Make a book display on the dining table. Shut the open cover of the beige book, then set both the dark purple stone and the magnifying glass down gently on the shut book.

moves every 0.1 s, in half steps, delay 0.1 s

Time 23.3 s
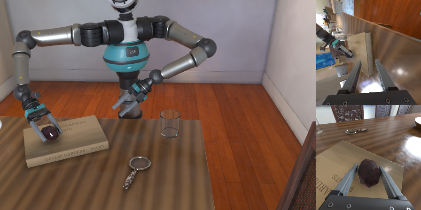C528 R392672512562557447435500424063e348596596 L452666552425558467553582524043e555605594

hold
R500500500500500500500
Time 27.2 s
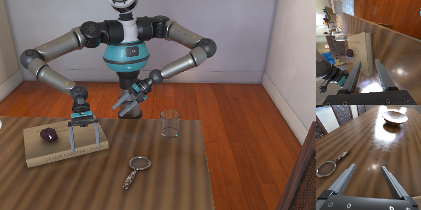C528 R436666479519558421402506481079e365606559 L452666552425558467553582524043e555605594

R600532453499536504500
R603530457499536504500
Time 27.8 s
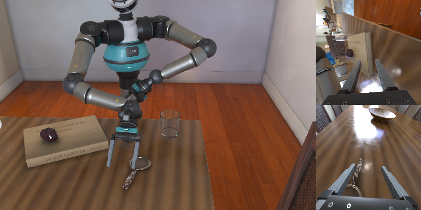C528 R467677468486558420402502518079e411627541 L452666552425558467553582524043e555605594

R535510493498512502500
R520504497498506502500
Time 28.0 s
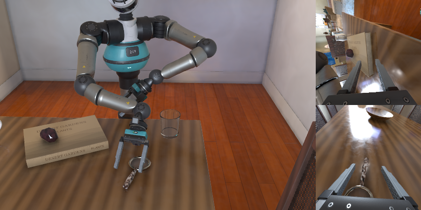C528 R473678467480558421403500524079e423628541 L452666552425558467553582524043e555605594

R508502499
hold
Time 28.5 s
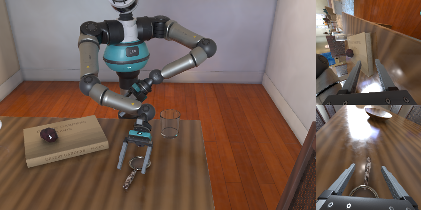C528 R474679466479557421403500526079e428629542 L452666552425558467552582524043e555605594

R502506498
R502510498
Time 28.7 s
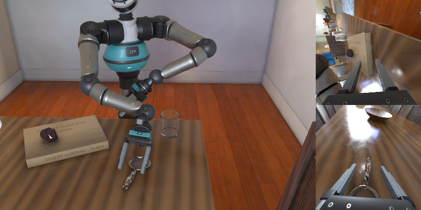C528 R474679466478557421403500526069e428629542 L452666552425558467552582524043e555605594

R502510500
R502508500
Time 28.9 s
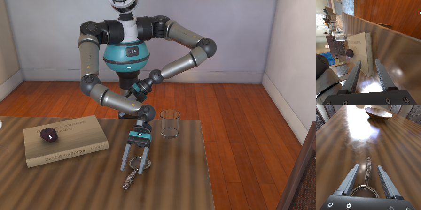C528 R475680466478557421403500526051e429629542 L452666552425558467553582524043e555605594

R502508500
R500510500
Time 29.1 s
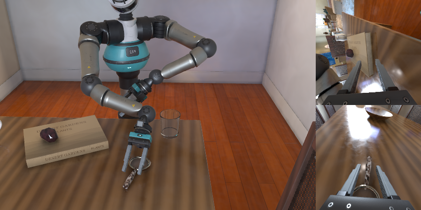C528 R475681466478557421403500526046e429629542 L452666552425558467553582524043e555605594

R500510500
R502508500
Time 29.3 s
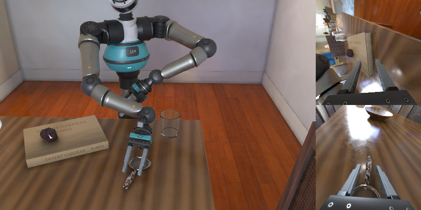C528 R475682466478557421403500526046e430630543 L452666552425558467552582524043e555605594

R502508500
R500510500
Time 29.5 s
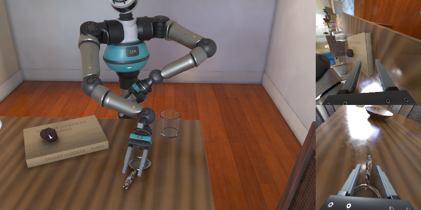C528 R475683466479557421403500526046e430630543 L452666552425558467553582524043e555605594

R500512500
R500512500
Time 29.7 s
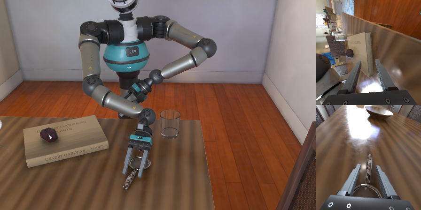C528 R475684466478557421403500526046e431630543 L452666552425558467552582524043e555605594

R500512500
R500510500
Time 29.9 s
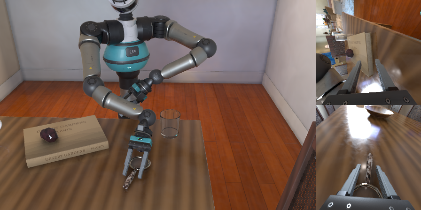C528 R475685466478557421403500526046e431631544 L452666552425558467552582524043e555605594

R500510500
R500500500
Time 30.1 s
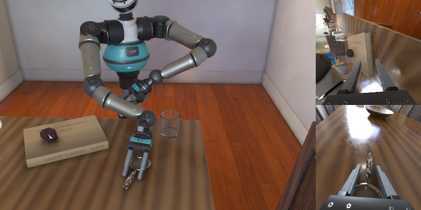C528 R475686466478557421404500526046e432631544 L452666552425558467553582524043e555605594

hold
hold
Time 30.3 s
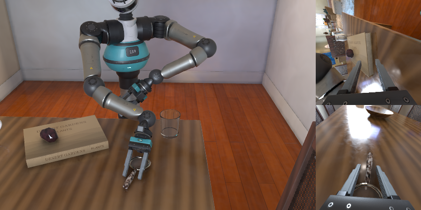C528 R475686466479557421403500526046e431631544 L452666552425558467553582524043e555605594

hold
hold
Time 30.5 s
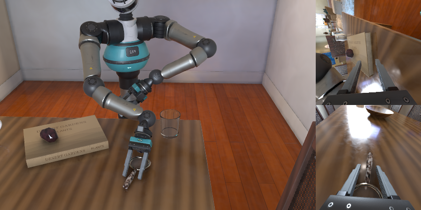C528 R475686466478557421403500526046e431631544 L452666552425558467552582524043e555605594

hold
R500500500500500500460
R500500500500500500460
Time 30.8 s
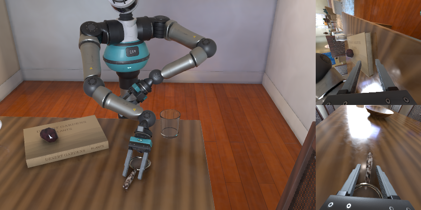C528 R475686466478557421403500526046e431631544 L452666552425558467552582524043e555605594

R500500500500500500460
R500500500500500500464
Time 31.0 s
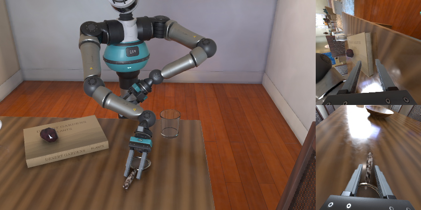C528 R475686466478557421403500526031e431631544 L452666552425558467552582524043e555605594

hold
hold
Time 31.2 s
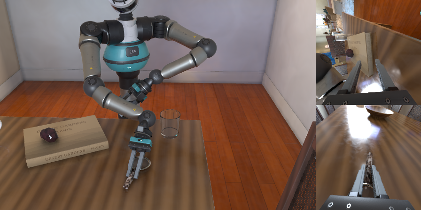C528 R475686466478557421403500526016e431631544 L452666552425558467552582524043e555605594

hold
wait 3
R498496502500498500500
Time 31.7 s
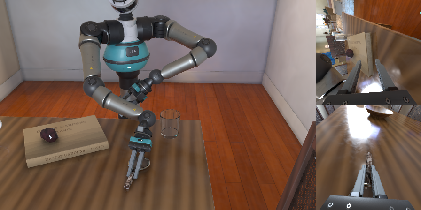C528 R475686466478557421403500526015e431631544 L452666552425558467552582524043e555605594

R493492505502492500500
R479482509506484499500
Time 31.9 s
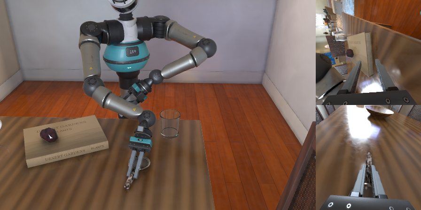C528 R475686466479557421403500526015e431631544 L452666552425558467552582524043e555605594

R464474517508476499500
R450468533510466501500
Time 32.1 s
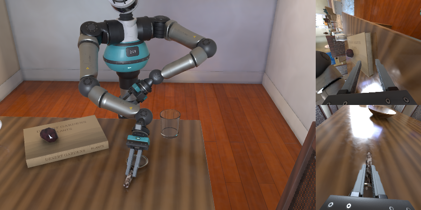C528 R473684467484559421402500520015e424630543 L452666552425557467552582524043e555605594

R440466549512456500500
R430466564512448500500
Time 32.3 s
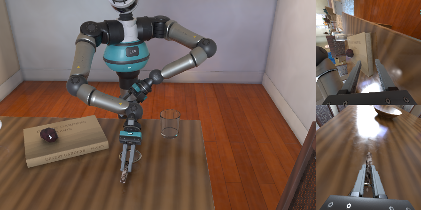C528 R468680470494561421400499507015e411628542 L452666552425557467552582524043e555605594

R426468575510444501500
R425474581506442499500
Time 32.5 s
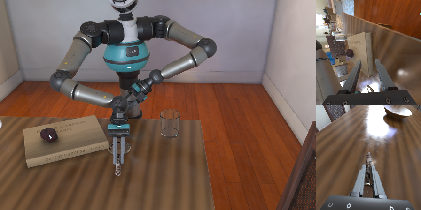C528 R461676477509564424401499488015e393623544 L452666552425557467552582524043e555605594

R427480585504442497500
R428482591502442498500
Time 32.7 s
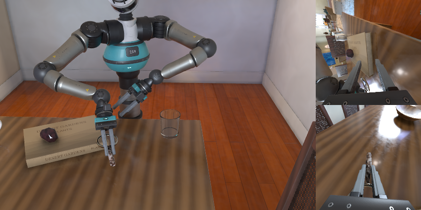C528 R452673486525565429406500467015e377615551 L452666552425557467552582524043e555605594

R428486593499442496500
R441492579497450494500
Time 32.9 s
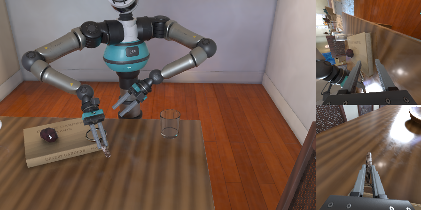C528 R444671495540565436415500447015e364605560 L452666552425558467552582524043e555605594

R454496563495462495500
R459498556495468495500
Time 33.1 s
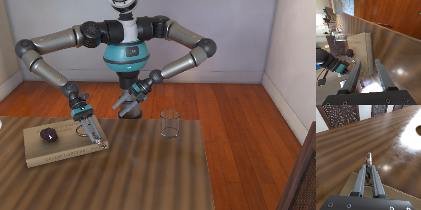C528 R438669504553563444427501432015e357596569 L452666552425558467552582524043e555605594

R461502554497472496500
R466506547500478498500
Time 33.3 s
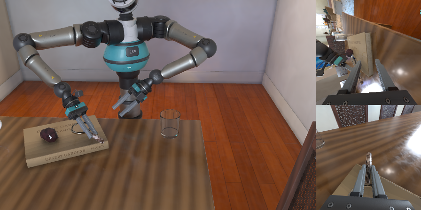C528 R434669510561561449435501424015e354592574 L452666552425558467552582524043e555605594

R477508538500484498500
R478510533498488498500
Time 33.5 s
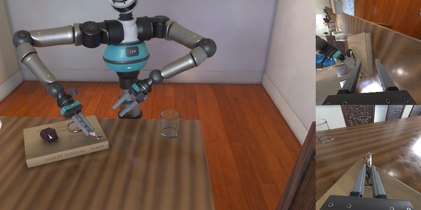C528 R430669515566560454442501418015e352591579 L452666552425558467552582524043e555605594

R476508534498488498500
R477510536498488498500
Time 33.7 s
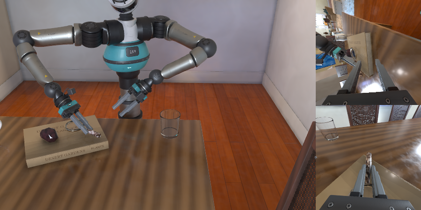C528 R427670519568559457446501416015e350592583 L452666552425558467552582524043e555605594

R475516540500492498500
R480514533500496498500
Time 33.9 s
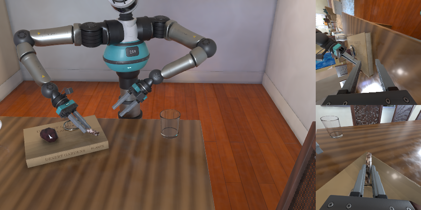C528 R425671523571558460450500413015e349593587 L452666552425558467553582524043e555605594

R487510522
R493506509
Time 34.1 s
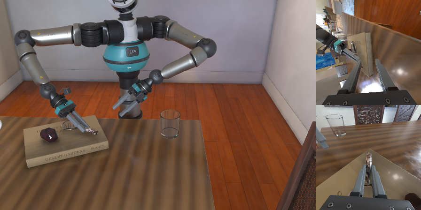C528 R422673527572557460452500413015e349594591 L452666552425558467553582524043e555605594

R498502502
hold
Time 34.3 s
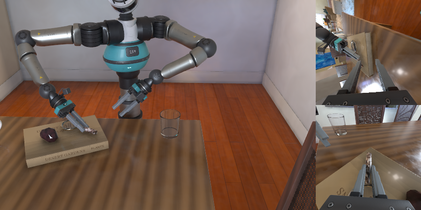C528 R422674528572557461452500412015e348594592 L452666552425558467553582524043e555605594

hold
R500502500
R500506500
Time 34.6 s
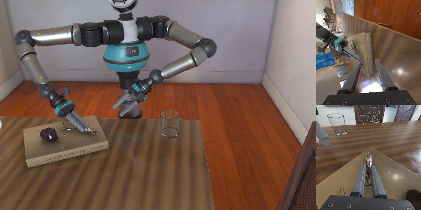C528 R422674528572557461452500412015e348594592 L452666552425558467553582524043e555605594

R500510500
R500512500
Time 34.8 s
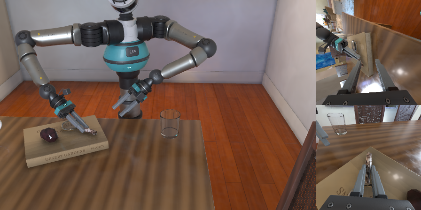C528 R422675528572557461452500412015e348595592 L452666552425558467552582524043e555605594

R500512502
R500510502
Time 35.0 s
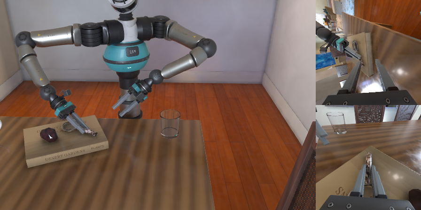C528 R422676528572557460452500412015e348596592 L452666552425558467553582524043e555605594

R500500500
hold
